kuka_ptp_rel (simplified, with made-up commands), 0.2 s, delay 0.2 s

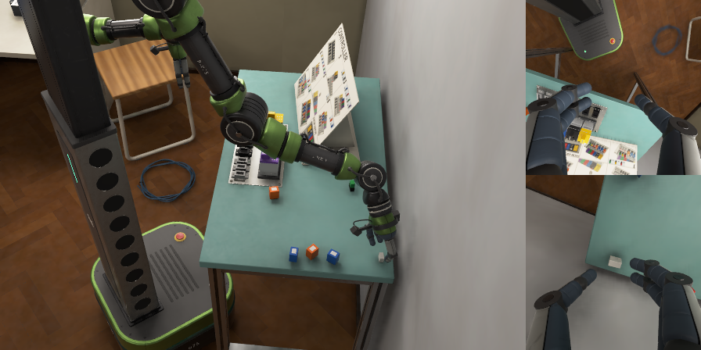R joints 45 19 55 -42 -51 -99, 435 -645 62, 12 -8 -99, 22 97 -5, 47, tips 0 -33 145, 12 31 147, -12 31 147. L joints -39 -31 130 -38 -105 -82, 258 153 200, 2 -7 -100, 40 91 -5, 61, tips 0 39 146, 12 -39 147, -12 -39 147. Torso joints 827. Base. Camera -328 -1217 1303, 37 57 -73, 84 -54 1

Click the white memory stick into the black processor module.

R: PTP_REL {A1 0.01, A2 1.11, A3 -4.10, A4 -1.71, A5 2.18, A6 2.65}
R: GRIP(37.3)
R: SET_thumb({thumb_x 0.0, thumb_y 5.0, thumb_z 0.0})
R: SET_index({index_x 0.0, index_y -4.7, index_z 0.1})
R: SET_middle({middle_x 0.0, middle_y -4.8, middle_z 0.0})
L: GRIP(60.8)
